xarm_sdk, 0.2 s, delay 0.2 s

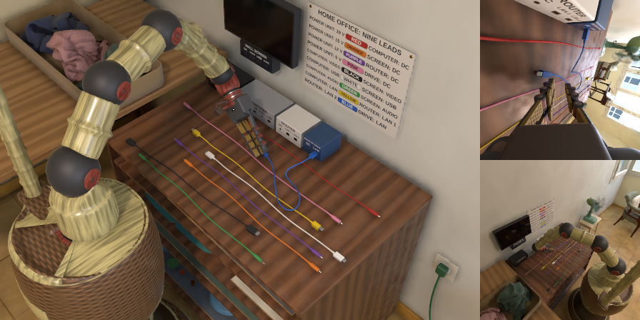R 641 -24 751, -12 -78 -61, 14 -63 77, 22. Base. Camera -300 -990 2063, 46 53 -71, 73 -68 -2
arm.set_servo_cartesian([641.1, -24.1, 751.4, 128.7, 10.4, -0.4])
arm.set_gripper_position(143)
base.move(0.0, 0.0, 0.0)

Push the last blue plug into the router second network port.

arm.set_servo_cartesian([652.8, -33.7, 768.8, 155.7, 4.4, -0.4])
arm.set_gripper_position(286)
